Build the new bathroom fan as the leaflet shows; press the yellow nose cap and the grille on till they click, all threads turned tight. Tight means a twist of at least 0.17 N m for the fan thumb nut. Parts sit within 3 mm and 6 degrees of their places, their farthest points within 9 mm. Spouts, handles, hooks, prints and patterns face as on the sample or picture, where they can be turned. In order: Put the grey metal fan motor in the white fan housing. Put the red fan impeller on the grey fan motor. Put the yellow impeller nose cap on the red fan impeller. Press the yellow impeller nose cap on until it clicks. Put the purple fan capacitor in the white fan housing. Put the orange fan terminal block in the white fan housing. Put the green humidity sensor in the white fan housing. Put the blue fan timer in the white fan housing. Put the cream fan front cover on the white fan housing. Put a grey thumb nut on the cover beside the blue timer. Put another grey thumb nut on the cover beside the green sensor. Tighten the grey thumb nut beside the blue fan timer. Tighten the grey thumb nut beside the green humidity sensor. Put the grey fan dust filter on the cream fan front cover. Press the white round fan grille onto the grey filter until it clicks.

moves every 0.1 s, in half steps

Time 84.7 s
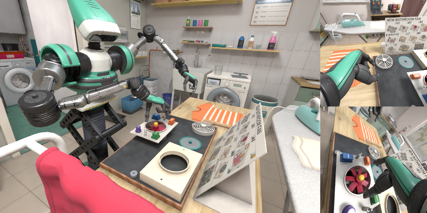C522 R500588431516599499589486544096t515488623i524605625m506606625r490540566l479539560e406555368 L550570494482582445405501532018t515476625i515430626m507457574r490460566l479461560e478487570

hold
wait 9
R501486472502520495500t500511502i500494501m500494500
R500476443504538491500t500517502i500488501m500489500e465492487
R501488424505544488500t500516501i500489500m500488500e456492486
R503508414502546487500t500511500m500488500
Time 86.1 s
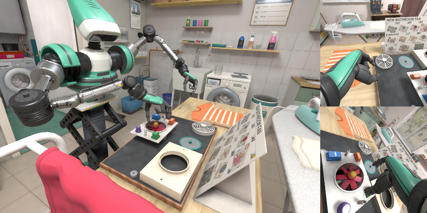C522 R501585420521598497595480522077t515502625i523593626m506596625r490540566l479539560e399554366 L550570494482582445405501532018t515476625i515430626m507457574r490460566l479461560e478487570

R503518411502548487500t500504500i500493499m500488500
R505518410502548487500t500505500i500495500m500494500
R505520410503546489500i500494500m500495500
R505522410503546489500i500495500m500497500
R504532416502546487500t500503500i500498500
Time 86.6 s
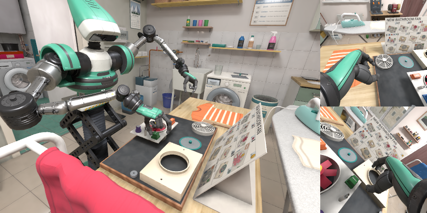C522 R503591395528595488593470479061t515510625i524585625m506585625r490540566l479539560e390557365 L550570494482582445405501532018t515476625i515430626m507457574r490460566l479461560e478487570

R504544425502546487500t500501500i500498500
R504554450501540490500t500504500i500498500m500498500e504528511
R503556476501530493500t500499500i500499500m500499500
R502536495500516496500t500499500
hold
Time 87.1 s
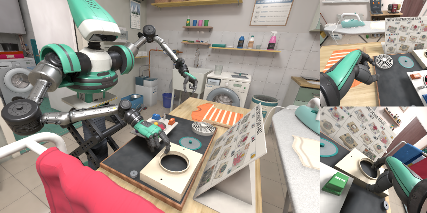C522 R503603383531593480579463451057t515511625i523583625m506583625r490540566l479539560e390564368 L550570494482582445405501532018t515476625i515430626m507457574r490460566l479461560e478487570

hold
hold
R498526501500498500500t500502500i500497500m500497500
R498546501t500508500i500492500m500492500
R498536501500498500500t500512500i500488500m500488500
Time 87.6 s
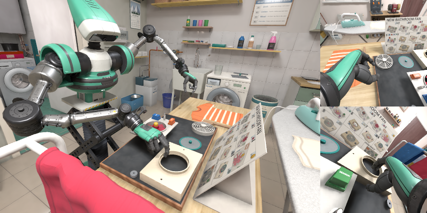C522 R503608383531593481579463451052t515513625i523580625m506580625r490540566l479539560e390566369 L550570494482582445405501532018t515476625i515430626m507457574r490460566l479461560e478487570

Rt500511500i500488500m500488500
Rt500511500i500488500m500488500
Rt500510500i500488500m500488500
Rt500511500i500495500m500495500
Rt501502499
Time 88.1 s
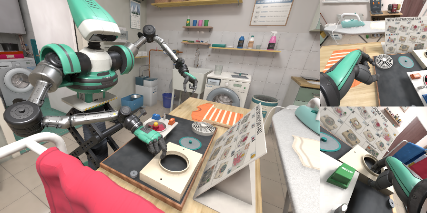C522 R503610383532593481580463452023t515526625i524565626m506564626r490540566l479539560e390567370 L550570494482582445405501532018t515476625i515430626m507457574r490460566l479461560e478487570

Rt501510496i499496498m500496497r500500498l500500498
Rt502517494i499491497m499491496r500500497
Rt502520493i499490496m499490495l501500497
Rt502521494i499489497m499489496r500500497
Rr500500497l501501498
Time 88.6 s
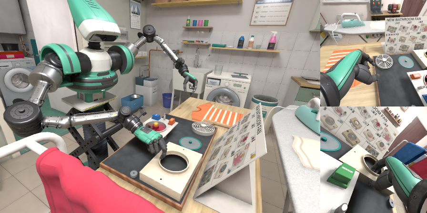C522 R503610383531593481580463452021t515528624i524564625m506564625r490540562l479540557e390567370 L550570494482582445405501532018t515476625i515430626m507457574r490460566l479461560e478487570

Rl501500498
Rr500500497l500500498
hold
R500496500r500500497l500500498
R500478500
R500452500r500501498l500501498
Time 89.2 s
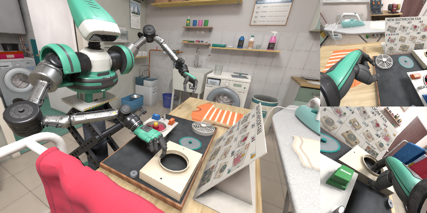C522 R503607383531593481580464452021t515528624i524564626m506564626r491540558l479540553e390566369 L550570494482582445405501532018t515476625i515430626m507457574r490460566l479461560e478487570

R498424508
R493406520e508470486
R486404540499498498500r499501499l500501499e515472490
R480414559e520482496
R474432576500498500500
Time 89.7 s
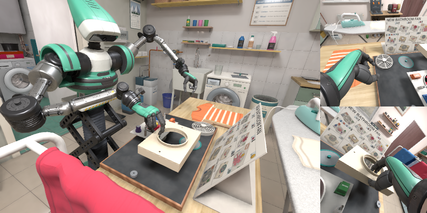C522 R500584393532593481580463453021t515528624i524564626m506564626r490541557l478542551e392560367 L550570494482582445405501532018t515476625i515430626m507457574r490460566l479461560e478487570

R471448589r500502499
R468462595
R467472601498498501500
R469482604
R471486605499498498500e571518538
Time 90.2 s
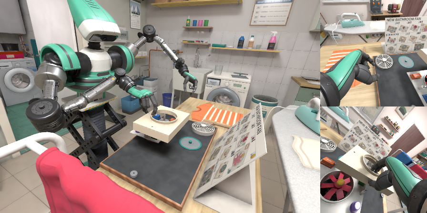C522 R491576420531593481581464454021t515528624i524564626m506564626r490543556l478542551e406564372 L550570494482582445405501532018t515476625i515430626m507457574r490460566l479461560e478487570

R471490605e575516545
R470498603e574520555
R471526587500498500500e550526550
R474552565e522530536
R483564535e495528516
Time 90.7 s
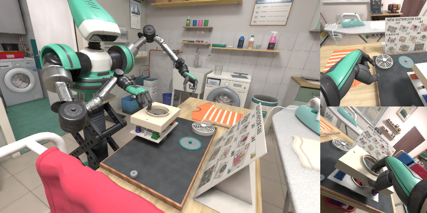C522 R484583442532593481581463455021t515528624i524564626m506564626r490543556l478542551e421570384 L550570495482582445405501532018t515476625i515430626m507457574r490460566l479461560e478487570

R490558510e479520500
R495534498e481508495
Re493502495
R500500500
hold
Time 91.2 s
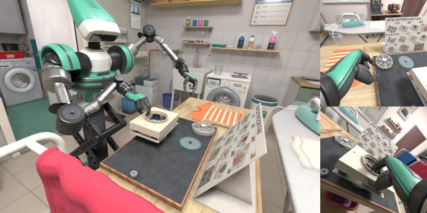C522 R483590442532593482581463455021t515528624i524564626m506564626r490543556l478542551e418573384 L550570494482582445405501532018t515476625i515430626m507457574r490460566l479461560e478487570

hold
R498500501498500496500
R497502504495502496500
R499506503
R500508500
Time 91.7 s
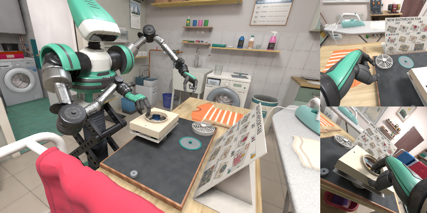C522 R483591443533592480580461455021t515528624i524564626m506564626r490543556l478542551e418573385 L550570494482582445405501532018t515476625i515430626m507457574r490460566l479461560e478487570

R500510500499500498500
R500510500
R500510500
R498510501
R498508501
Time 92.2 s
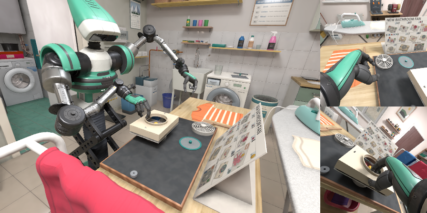C522 R483594443533592479580461455021t515528624i524564626m506564626r490543556l478542551e417574385 L550570494482582445405501532018t515476625i515430626m507457574r490460566l479461560e478487570

R500508500
R500506500
hold
hold
hold
Le500504504
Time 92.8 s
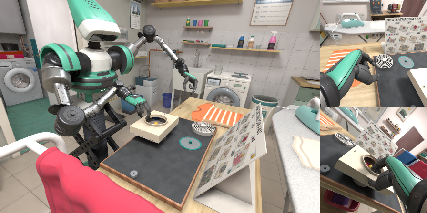C522 R483595443533592479580461455021t515528624i524564626m506564626r490543556l478542551e416575385 L550570494482582445405501532018t515476625i515430626m507457574r490460566l479461560e478487570

Le500510512
Le499514514
Le500516516
Le500516516
hold
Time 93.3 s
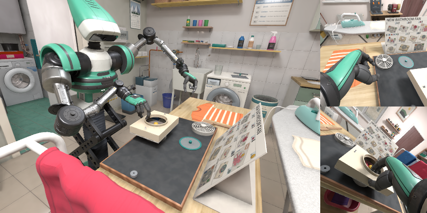C522 R483595443533592479580461455021t515528624i524564626m506564626r490543556l478542551e416575385 L550570494482582445405501532018t515476625i515430626m507457574r490460566l479461560e478491574

hold
hold
Rt502519494i498489496m500489495
L504498503499498498500
L508494507497496495500
L513488516492492490500
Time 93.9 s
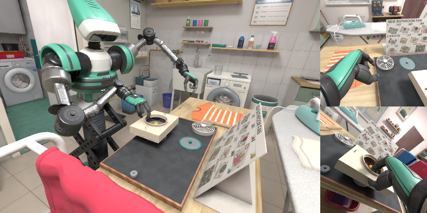C522 R483595443533592479580461455021t515528624i523564625m507564625r490543556l478542551e416575385 L552569495486581444405504530018t515476625i515430626m507457574r490460566l479461560e478492575

L520486523491488487500
L524484528489482483500
L526486531489478481500
L526490534489476481500
L523498533489474481500e480550543
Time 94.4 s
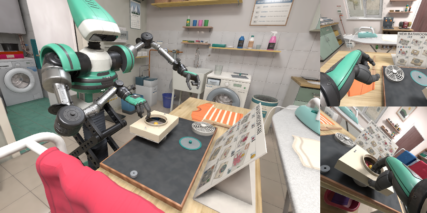C522 R483595443533592480580461455021t515528624i523564625m507564625r490543556l478542551e416575385 L560565504511575435403522510018t515476625i515430626m507457574r490460566l479461560e473499585

L518506529491472484500e482562542
L510518522495472491500e488568536
L500528509500474496500e495570528
L491536491504478500500e505574518
L478546473508484507500e511576512
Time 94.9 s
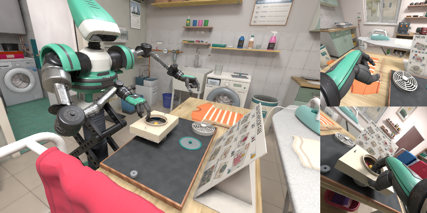C522 R483595443533592479580461455021t515528624i523564625m507564625r490543556l478542551e416575385 L561573507530573439405527486018t515476625i515430626m507457574r490460566l479461560e470517594

L465548458513490511500e521572500
L453548444517498514500e529564491
L441544434523508517500
L431538429528516517500
L424534432529520516500e541542471
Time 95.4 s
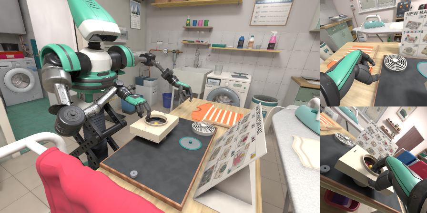C522 R483595443533592479580461455021t515528624i523564625m507564625r490543556l478542551e417575385 L545586491516587454401515495018t515476625i515430626m507457574r490460566l479461560e478535590

L423526440531524515500e542524465
L419518444534530511500e541516463
L425514455533530509500e538510465
L437510469527526508500
L448506481523522505500
